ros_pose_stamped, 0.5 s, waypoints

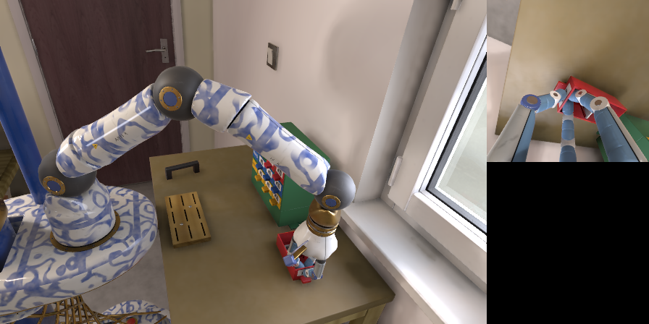R 545 -253 38, -1 12 -99, 7 99 12, 4, tips 0 -12 147, 7 5 148, -9 6 147. Base. Camera 242 -649 619, 28 80 -53, 95 -31 4
pose: {position: {x: 0.5455, y: -0.2527, z: 0.0377}, orientation: {x: -0.033, y: -0.998, z: -0.062, w: 0.005}}
gripper: {position: 0.0043}
thumb: {thumb_x: 0.0000, thumb_y: -0.0118, thumb_z: 0.1470}
index: {index_x: 0.0067, index_y: 0.0048, index_z: 0.1478}
middle: {middle_x: -0.0088, middle_y: 0.0055, middle_z: 0.1465}
base: {forward: 0.0000, left: 0.0000, turn_left: 0.000}

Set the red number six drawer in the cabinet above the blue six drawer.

pose: {position: {x: 0.5204, y: -0.2246, z: 0.1051}, orientation: {x: -0.033, y: -0.998, z: -0.056, w: 0.003}}
gripper: {position: 0.0297}
thumb: {thumb_x: 0.0000, thumb_y: 0.0174, thumb_z: 0.1292}
index: {index_x: -0.0239, index_y: -0.0135, index_z: 0.1192}
middle: {middle_x: 0.0239, middle_y: -0.0144, middle_z: 0.1188}
